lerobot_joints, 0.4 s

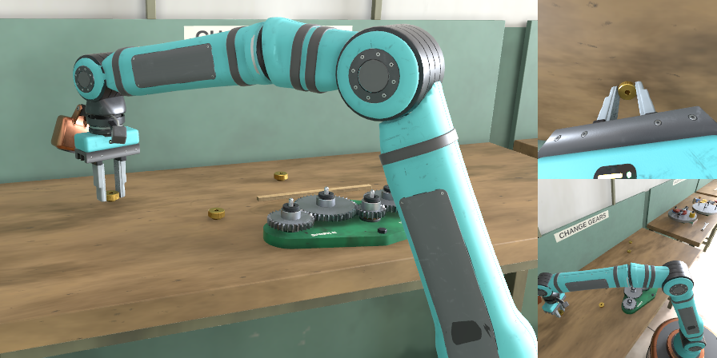R joints -28 18 82 0 80 15, 752 362 26, 0 0 -100, -21 98 0, 29. Base. Camera -344 660 408, 82 -49 -30, -51 -86 2
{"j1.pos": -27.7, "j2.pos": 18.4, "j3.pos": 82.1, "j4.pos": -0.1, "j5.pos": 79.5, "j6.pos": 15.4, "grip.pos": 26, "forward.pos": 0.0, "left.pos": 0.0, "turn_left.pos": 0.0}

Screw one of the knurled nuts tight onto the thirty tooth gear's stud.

{"j1.pos": -26.6, "j2.pos": 9.5, "j3.pos": 88.9, "j4.pos": -0.3, "j5.pos": 81.3, "j6.pos": -5.0, "grip.pos": 0, "forward.pos": 0.0, "left.pos": 0.1, "turn_left.pos": 0.0}
